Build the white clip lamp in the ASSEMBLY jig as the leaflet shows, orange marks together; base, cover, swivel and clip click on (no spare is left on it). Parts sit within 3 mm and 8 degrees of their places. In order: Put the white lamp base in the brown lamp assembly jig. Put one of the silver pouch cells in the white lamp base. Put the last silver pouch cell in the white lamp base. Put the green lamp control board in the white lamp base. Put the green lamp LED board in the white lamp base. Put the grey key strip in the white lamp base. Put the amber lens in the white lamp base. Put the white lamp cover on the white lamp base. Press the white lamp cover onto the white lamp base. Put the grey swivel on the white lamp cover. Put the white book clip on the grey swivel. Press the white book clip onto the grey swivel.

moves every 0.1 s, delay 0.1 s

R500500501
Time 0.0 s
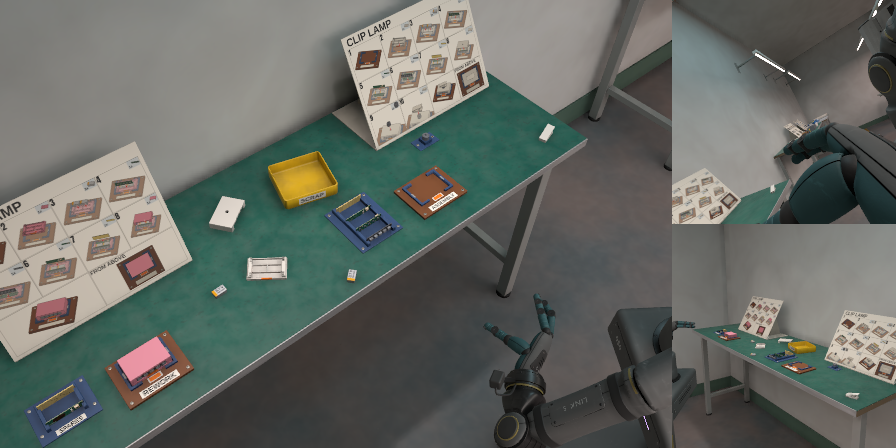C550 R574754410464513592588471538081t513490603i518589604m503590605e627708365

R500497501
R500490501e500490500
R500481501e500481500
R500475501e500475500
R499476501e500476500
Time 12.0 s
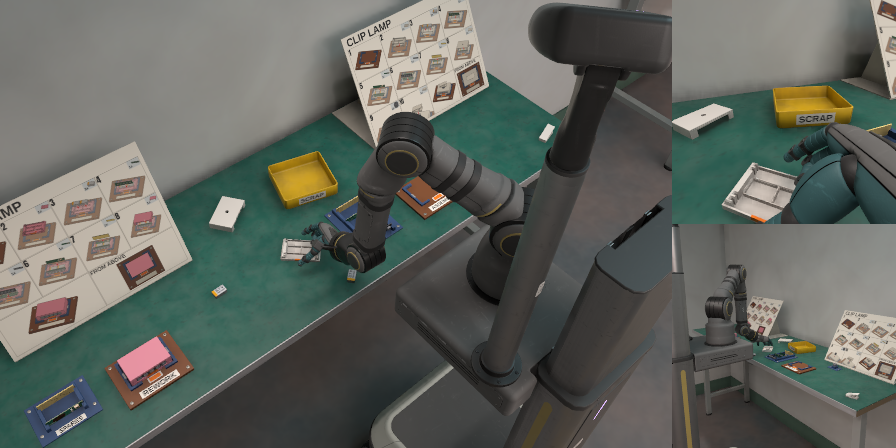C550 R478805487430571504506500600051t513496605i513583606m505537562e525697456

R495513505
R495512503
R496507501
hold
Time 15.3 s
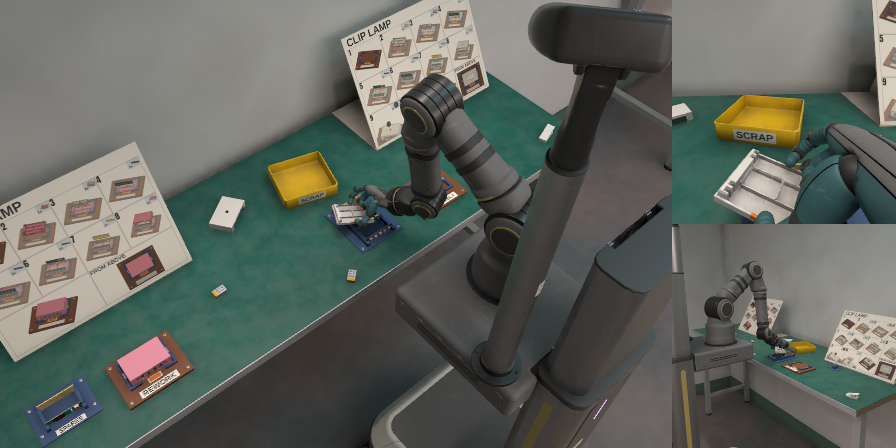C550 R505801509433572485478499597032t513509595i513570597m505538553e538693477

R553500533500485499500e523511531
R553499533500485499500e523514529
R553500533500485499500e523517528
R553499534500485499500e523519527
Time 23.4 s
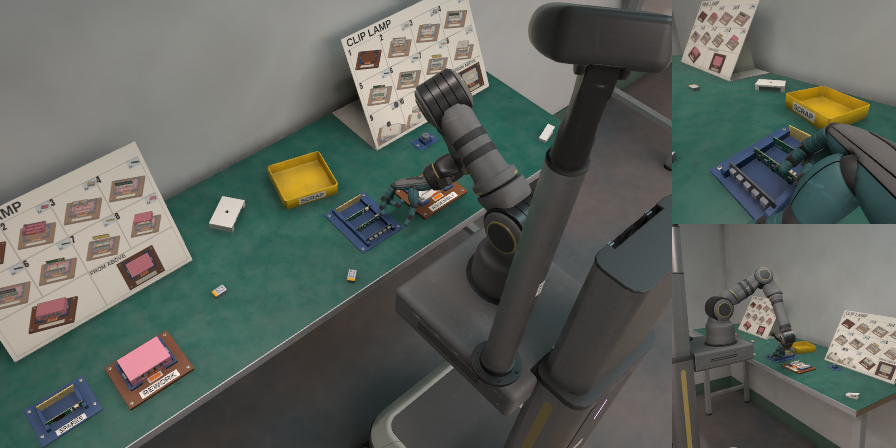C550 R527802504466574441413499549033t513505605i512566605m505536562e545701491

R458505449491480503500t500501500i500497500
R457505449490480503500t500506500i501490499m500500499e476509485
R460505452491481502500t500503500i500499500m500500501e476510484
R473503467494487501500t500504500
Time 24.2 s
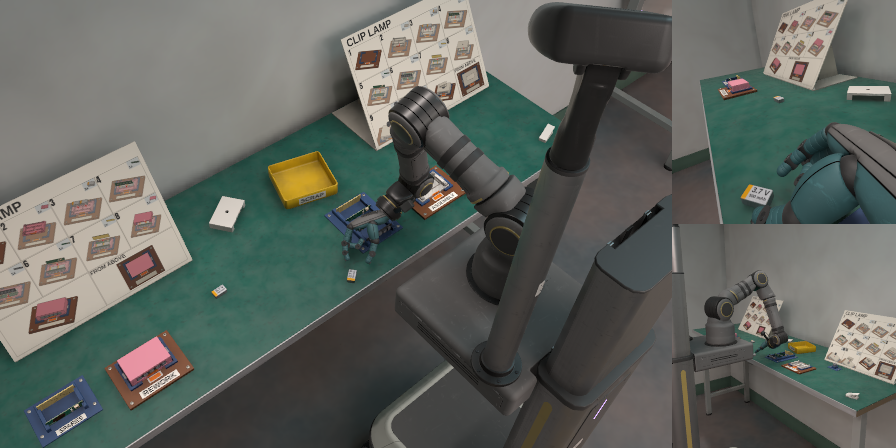C550 R508804478486562423402500517021t513515605i513562605m505536563e534705483

R500501499
R496504494
R491508489
R491511487
R494512488
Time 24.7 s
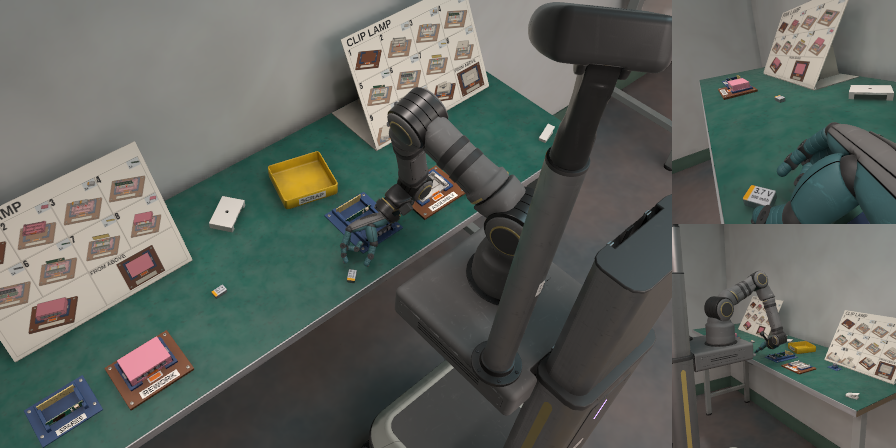C550 R506805476486562422402500517021t513516605i513562605m505536563e533706482

R497511491
R498510492
R499507496
R500503498
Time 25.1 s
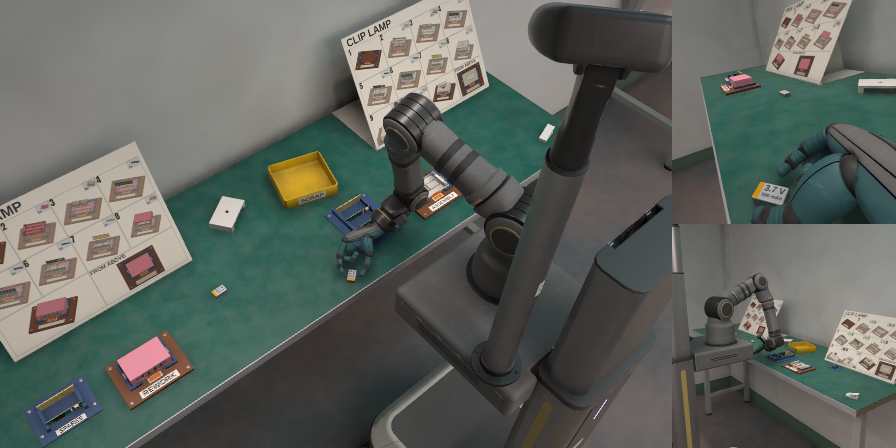C550 R505809472486562422402500517021t513516605i513562605m505536563e531708482

hold
hold
Rt500505500i500494500
hold
Rt500505500i500494500
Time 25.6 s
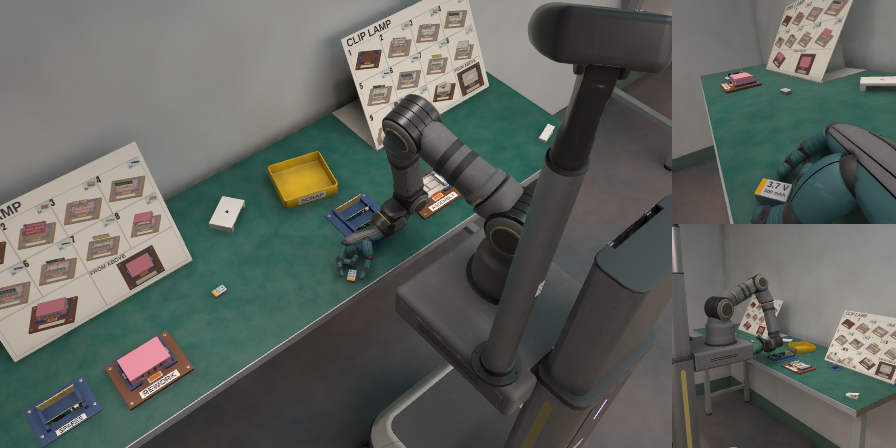C550 R504810471486562423402500517020t513516605i513562606m505536563e531709482

Rt500505500i500494500
Rt500505500i500494500
Rt500505500i501494500
Rt500504500i501494500
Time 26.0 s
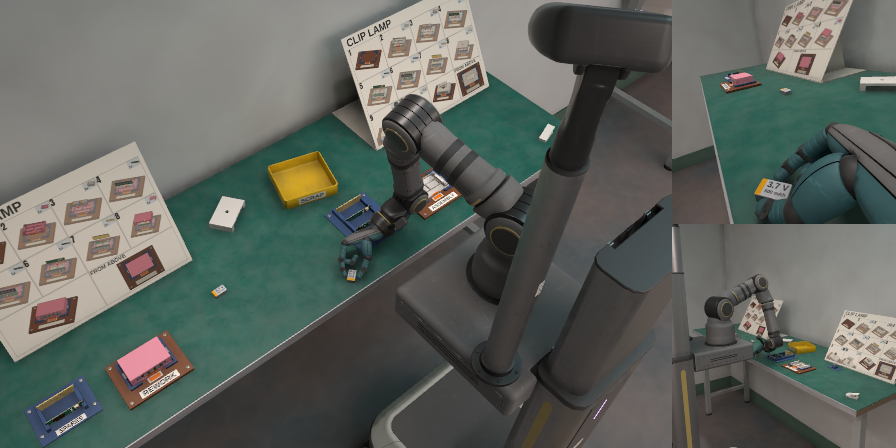C550 R504810471486562423402500517010t513523605i513554606m505536563e531709482

Rt499501499i500497499
Rt500505499i501494498m500500499
Rt500510497i501490496m500500497
Rt501512496i501489496
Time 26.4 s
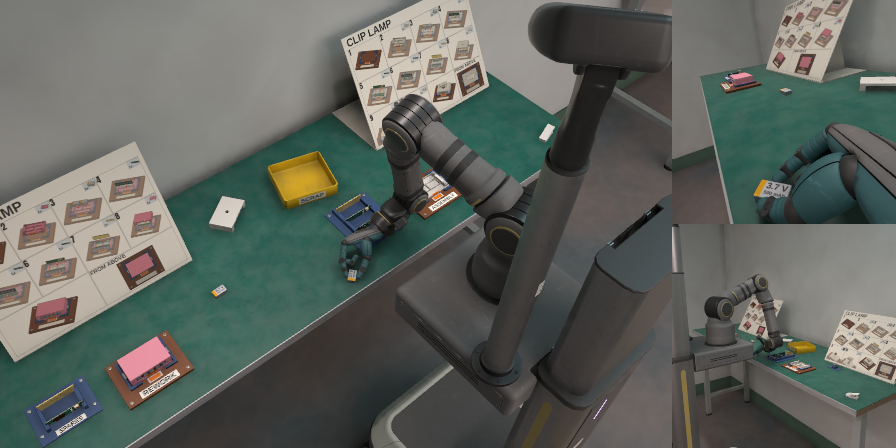C550 R504810471486562423402500517008t513524605i513551606m505536563e531709482

Rm500500497
Rt502512497i502490497m500500497
hold
Rm500500497
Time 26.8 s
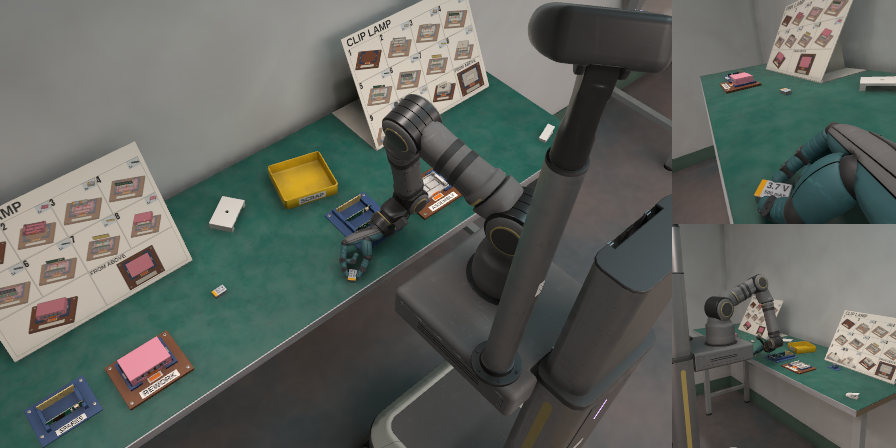C550 R504810471486562423402500517006t513525604i513550605m505537559e531709482

hold
hold
R500491500t501511497i501488496m500500498
R502482502
R508473510500503500500
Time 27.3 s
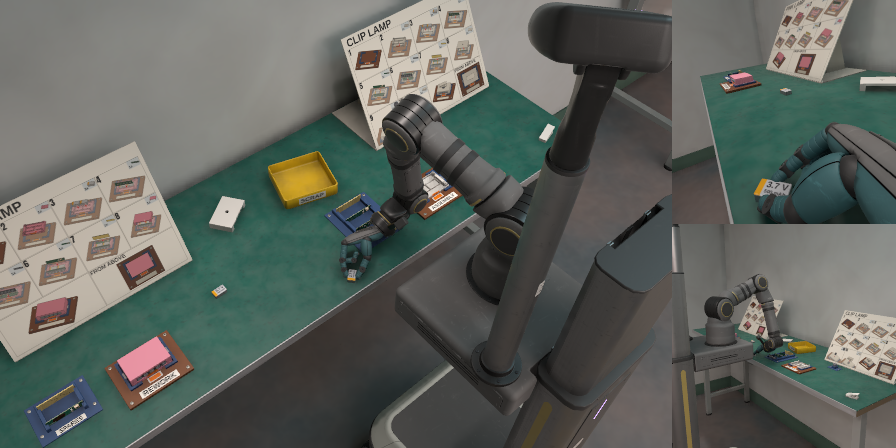C550 R504809471486562423402500518006t513525604i513551606m505537556e531709482

R516473521500507500500m500500498
R526480534500512500500
R533490543499514500500
R538497548499516500500e518506522
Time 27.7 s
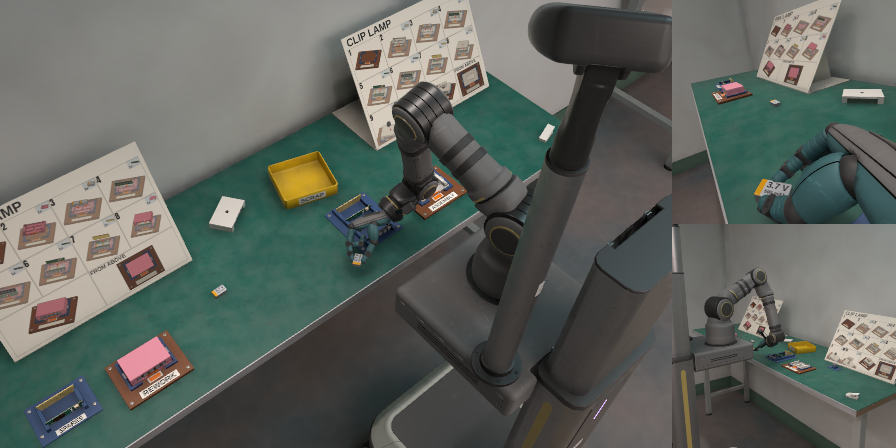C550 R509801478480562424403500525006t513525604i513551605m506537554e536701482

R539500550500516500500m500501499e518510523
R539500550500517500500e519510522
R538500550500517500500
R538500549500517500500
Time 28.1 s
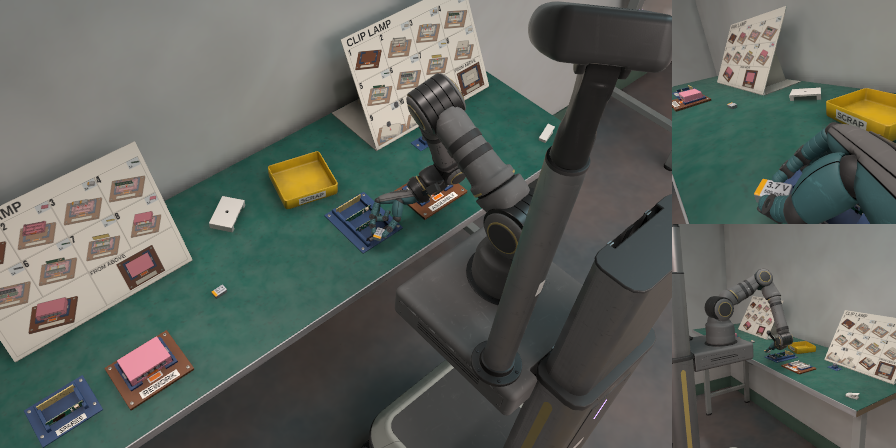C550 R522800496465562429410500544006t513525604i513551605m506537553e543703490

R538499549500517500500
R538499549500517500500
R538499549500517500500
R538500548500517500500
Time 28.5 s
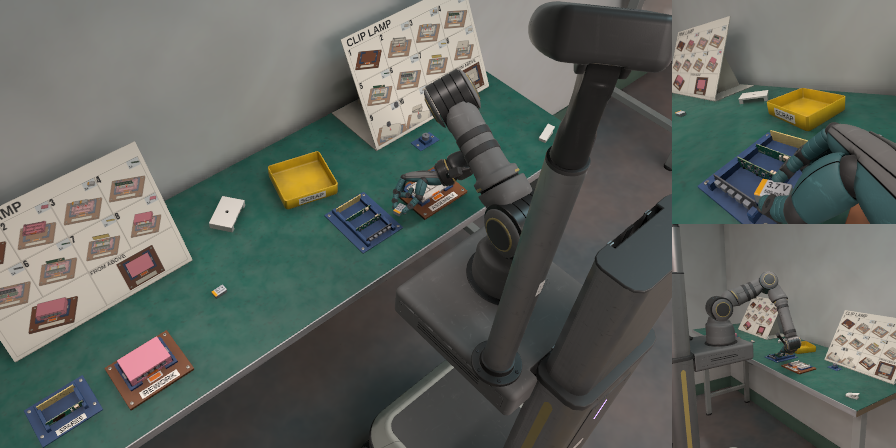C550 R535800514451561438421500562006t513525604i513551605m506538553e552707498

R536501547501516500500
R529507538501513500500
R520513527500509500500e512519510
R510513513500505500500
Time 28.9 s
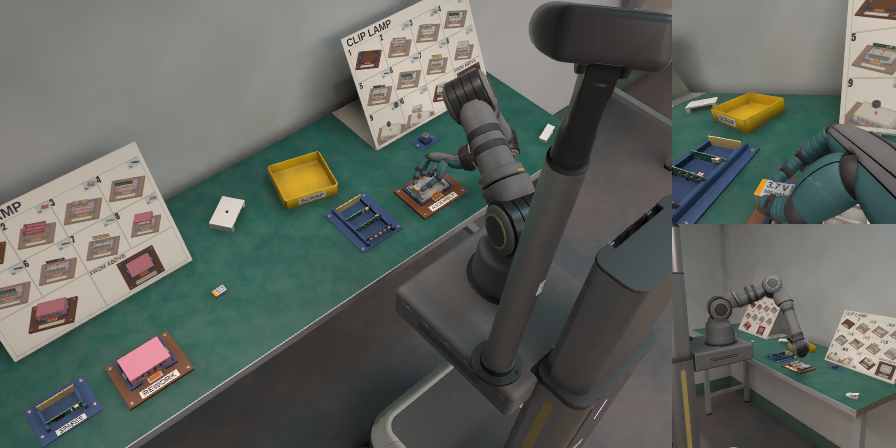C550 R547800531440562449435500576006t513525604i513551605m506538553e561711503

R504507505
hold
hold
R500504500502502500500
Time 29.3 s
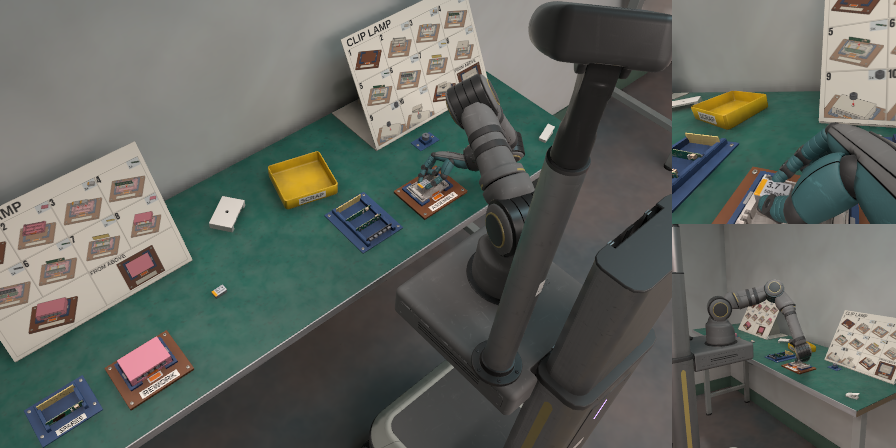C550 R550804535438561451438500579006t513525604i513551605m506538553e562715505

R500508501504503501500
R500511500
R499509500
R500506500
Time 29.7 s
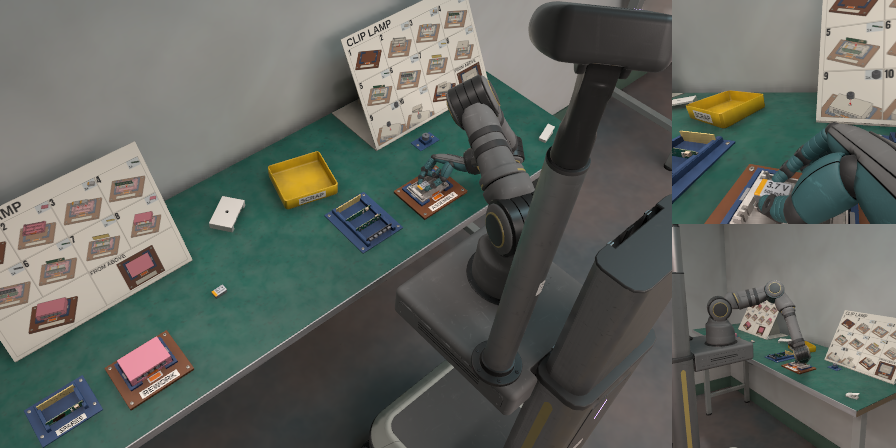C550 R549806535436562455440496580006t513525604i513551605m506538553e563717505

hold
hold
hold
R499501500t500505499i501494499
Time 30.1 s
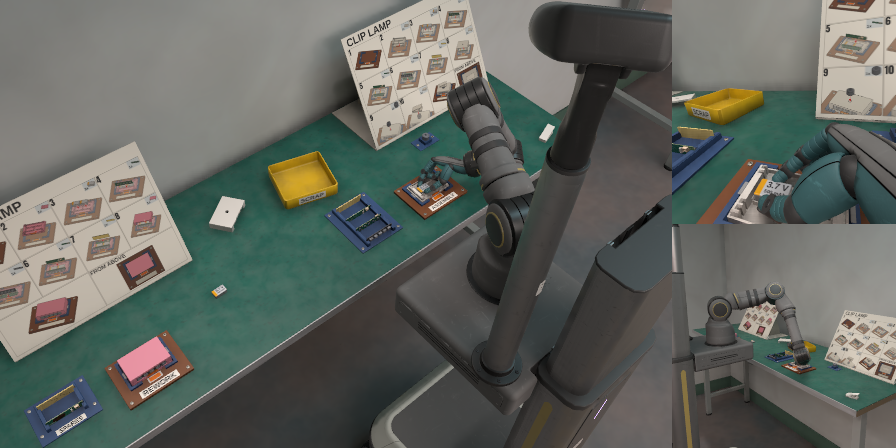C550 R549808535436562455440496580006t513525604i513551605m506538553e563718506

Rt499500500i500499500
Rt500499500i500501500
R500500500t500499500i500502500
Rt500498500i500502500
R500498500t500497500i500503500
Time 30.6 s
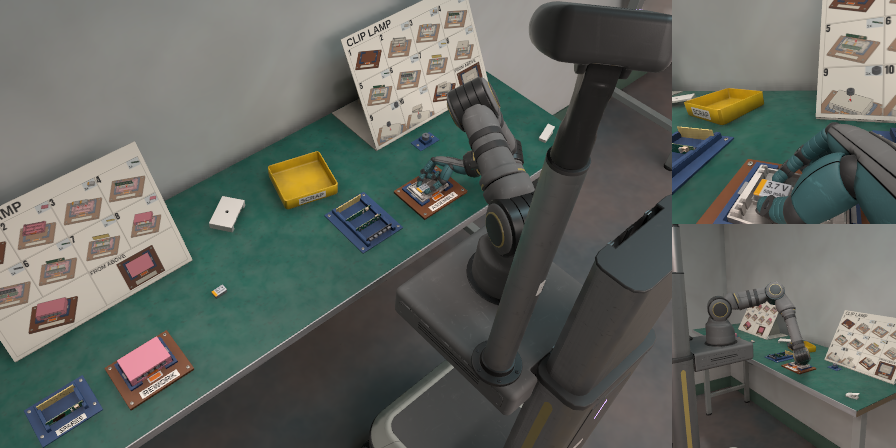C550 R549808535436563455440496580009t514524605i513552606m506538553e563718506

R500494500t500495499i500504499
R501489501t500497500m500500501
R510485503t499500500i500503500m500499504
R517484506m500498506
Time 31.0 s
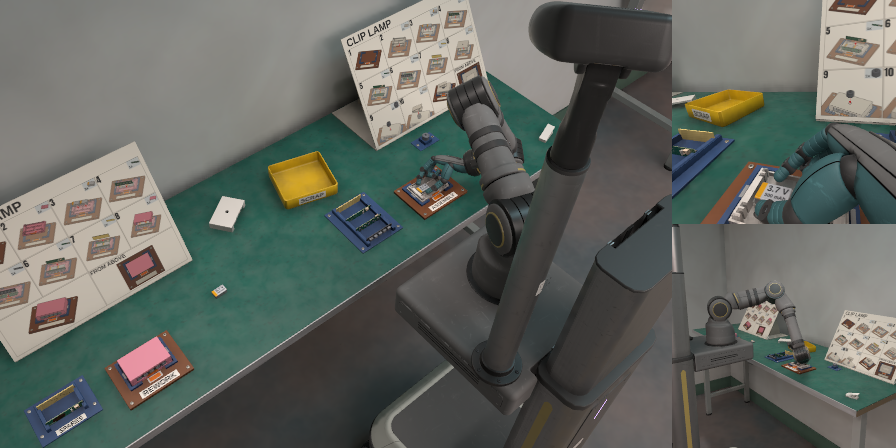C550 R549806535436563455440496580015t514520604i513556605m506538553e563716505

R517488505m500499506
Rm500500505
Rm500500502
Rm500500502
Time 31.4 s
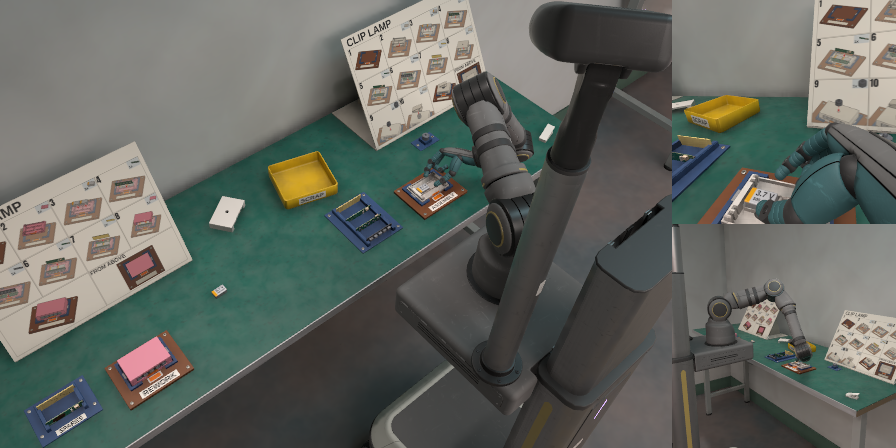C550 R554802536436563455440496580014t513521605i513558606m506536559e565714505

Rm500500502
R497500499t500498500i500502500
R481497489t500495500i500505500
R463494479
R449492470500499500500
